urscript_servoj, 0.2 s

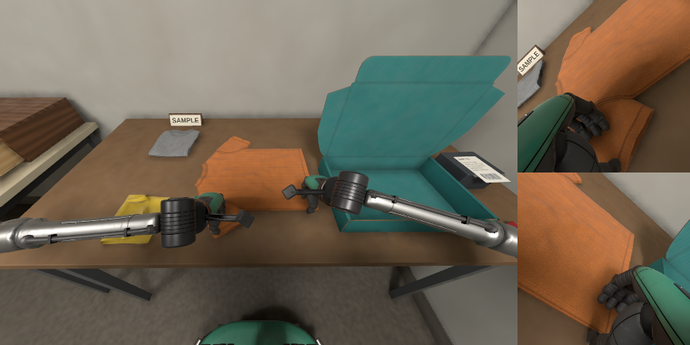R joints 61 58 -71 129 29 -77 72, 465 -148 16, 3 0 -100, 100 -1 3, 36, tips 15 21 124, 21 73 125, 4 72 125, -13 73 121, -28 75 109. L joints 74 56 -89 138 28 -84 86, 402 110 16, 1 1 -100, -100 0 -1, 39, tips 15 -20 124, 21 -74 125, 4 -73 125, -12 -74 121, -28 -77 109. Torso joints 204. Base. Head 0 35. Camera 162 0 453, 70 0 -71, 0 -100 0
servoj([1.0648, 1.0199, -1.2363, 2.2569, 0.5098, -1.3423, 1.2586]) # right
rq_move(159) # right
set_thumb([0.015, 0.021, 0.124]) # right
set_index([0.021, 0.073, 0.125]) # right
set_middle([0.004, 0.072, 0.125]) # right
set_ring([-0.013, 0.073, 0.121]) # right
set_little([-0.028, 0.075, 0.109]) # right
servoj([1.2986, 0.9697, -1.5534, 2.4123, 0.4889, -1.4679, 1.4996]) # left
rq_move(152) # left
set_thumb([0.015, -0.020, 0.124]) # left
set_index([0.021, -0.074, 0.125]) # left
set_middle([0.004, -0.073, 0.125]) # left
set_ring([-0.012, -0.074, 0.121]) # left
set_little([-0.028, -0.077, 0.109]) # left
set_torso([0.204])
set_base([0.000, 0.000, 0.0000])
set_head([-0.0015, 0.6185])

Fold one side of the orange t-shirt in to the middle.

servoj([1.0616, 1.0167, -1.2391, 2.2498, 0.5064, -1.3382, 1.2581]) # right
rq_move(158) # right
set_middle([0.004, 0.073, 0.125]) # right
servoj([1.2949, 0.9685, -1.5563, 2.4084, 0.4826, -1.4642, 1.5005]) # left
rq_move(149) # left
set_thumb([0.015, -0.020, 0.125]) # left
set_index([0.021, -0.075, 0.126]) # left
set_middle([0.004, -0.075, 0.125]) # left
set_little([-0.027, -0.077, 0.109]) # left
